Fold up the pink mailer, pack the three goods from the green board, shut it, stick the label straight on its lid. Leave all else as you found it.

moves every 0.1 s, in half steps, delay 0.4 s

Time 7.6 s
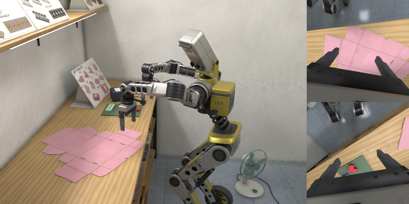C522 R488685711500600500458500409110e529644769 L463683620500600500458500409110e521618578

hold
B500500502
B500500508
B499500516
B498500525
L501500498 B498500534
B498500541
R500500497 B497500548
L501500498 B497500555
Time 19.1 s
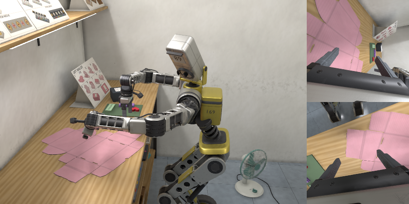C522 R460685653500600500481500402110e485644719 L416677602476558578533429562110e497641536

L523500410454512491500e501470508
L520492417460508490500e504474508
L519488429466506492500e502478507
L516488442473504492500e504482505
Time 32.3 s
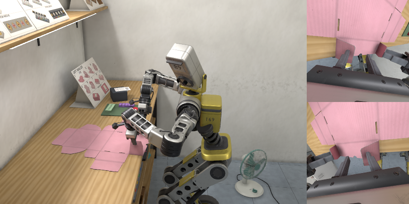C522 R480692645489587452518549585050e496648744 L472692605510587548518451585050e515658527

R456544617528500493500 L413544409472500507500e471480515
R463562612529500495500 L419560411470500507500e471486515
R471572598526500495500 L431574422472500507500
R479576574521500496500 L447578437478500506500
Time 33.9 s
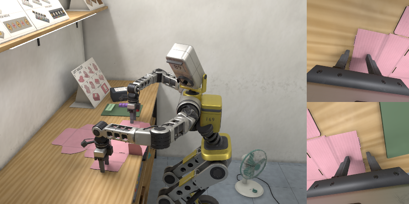C522 R465713695498600493521508598051e506656759 L438713566502600508520492598051e503654532

R498492493 L502492507
R498482493 L502482507
R498468489 L503470510
R498460486 L502462514
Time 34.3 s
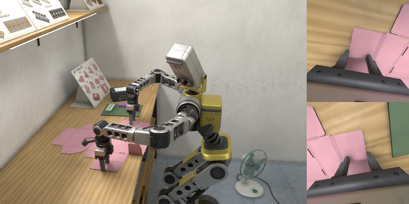C522 R464713692499600493521507598051e504656756 L438713568502600507520493598052e502654533

R497458480 L503460520
R495460476e494476488 L505460524
R495464471 L505464526e495482506
R495466471 L505468526
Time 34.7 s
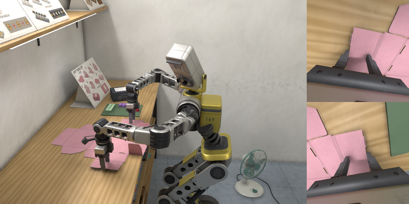C522 R464709692499600493521507598052e504653756 L438709568502600507520492598052e502653533

R498476486 L502478514
R502492507494498501500 L498494493506502499500
R507532530482500504500 L493532470518500496500
R509568544470500507500 L491568456529500495500
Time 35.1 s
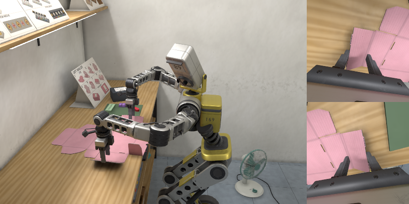C522 R463701688498600493521507597051e502649752 L439700572502600507520492598051e501649534

R507564533470500507500 L494566468529500495500
R502536507478500506500 L499536492522500497500
R497516488488500503500 L501516508514500498500
R496506482492500501500 L504504518510500497500
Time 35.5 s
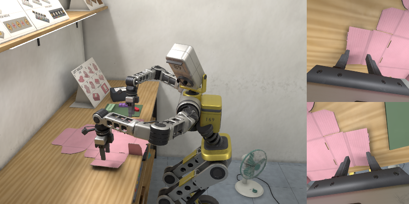C522 R463701690497599487520513597050e505651756 L438701570503599513521487597050e502651533

R494480481483500502500 L504480521515500496500
R496456479474500505500 L504456521526500495500
R495442471471500508500 L505442529529500495500
R494450465474500505500 L506450535526500495500
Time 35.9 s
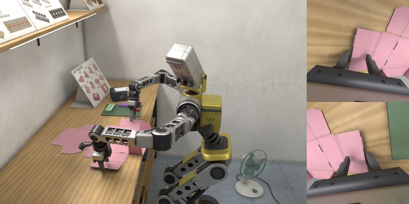C522 R464711692494595470519530593050e512660765 L438711567506595530520470593050e504655531

R497482475480500503500 L505484526519500494500
R498512486488500503500 L504514515512500497500
R498518493493500502500 L501518506
L502506501503500500500
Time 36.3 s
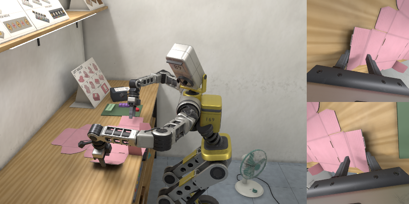C522 R463702688490589455518546587050e515660767 L439702572509589545518454587050e504655531

hold
hold
R500500500500500500460 L500500500500500500460
R500500500500500500460 L500500500500500500460
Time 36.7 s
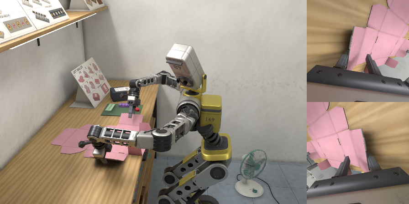C522 R462703685489585448517553583050e516663768 L439703574511585552517447583050e504656531

R500500500500500500460 L500500500500500500461
R500500500500500500479
hold
hold
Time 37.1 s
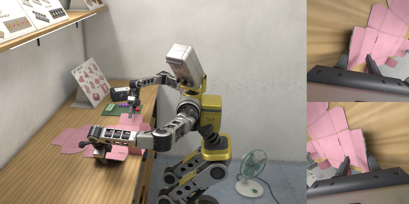C522 R462703685489585448517553583050e516663768 L440703574511585552517447583040e504656531

R501496506506500499500 L498496493493500502500
R498472493522500494500 L501472506476500505500
R496446479539500492500e437428445 L506444522458500509500e493464510
R495434464547500491500 L511432538454500511500
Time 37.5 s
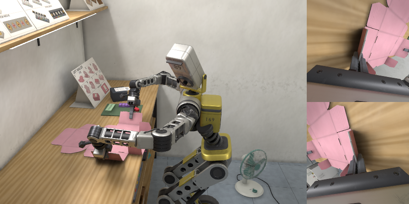C522 R462703684489584447517554582002e516663768 L440703576511584554517445582003e504656531

R495436454544500491500 L517436550457500510500
R495446444540498490500 L520446560461500508500
R494454435536498492500 L521452568464502508500
R494466425528500493500 L523464575474502505500
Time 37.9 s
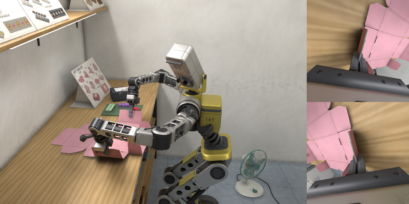C522 R462695681492593463519538591002e506651758 L440695579508593536519463591002e503650533

R492476418518500496500 L526478582485500504500e467456543
R491492416510498497500 L528494586490500503500e469460544
R492506421507498498500 L527506581493500502500e472466544
R496508449503500500500 L516508552e482484527
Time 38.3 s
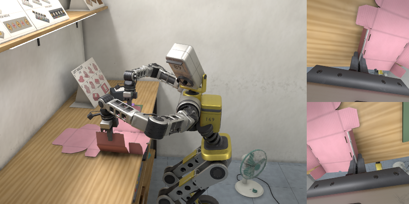C522 R461685671497599488520512597002e496640740 L444685590502599511520489597002e497643538

R499502484497500500500 L505502514
R506494532485500504500 L494496468515500496500
R514494568474500505500 L485494434526500495500
R517502583461500508500 L482502418539500492500
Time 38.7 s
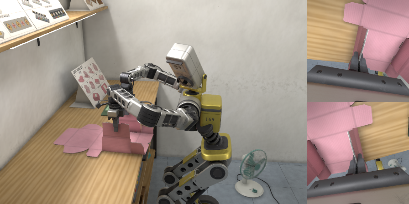C522 R459683653500600501520499598002e490636716 L450683608500600499520501598002e490633549

R518512582453500509500 L484512418546500489500
R516526578447500510500 L485526421552500487500
R512532570447500510500 L485532431553500490500
R507522543467500507500 L490522457535498494500
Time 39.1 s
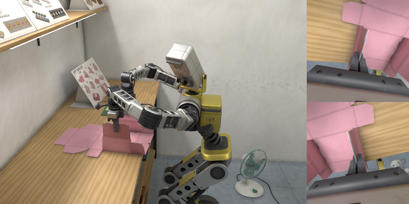C522 R460683659498600491520509598002e492637728 L449683602502600509520491598002e494638543

R504508518488500503500 L496508485
R502500501
hold
hold
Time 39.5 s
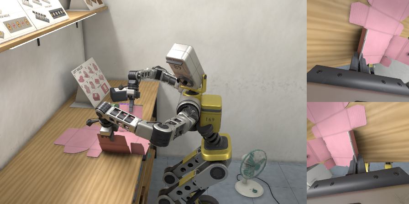C522 R464687675491589456518545587002e507653759 L445687586510589545518454587002e505652532

R500500500501500498540 L500500500500500500540
R500500500501500498540 L500500500500500500540
R500500500500500500537 L500500500500500500534
hold
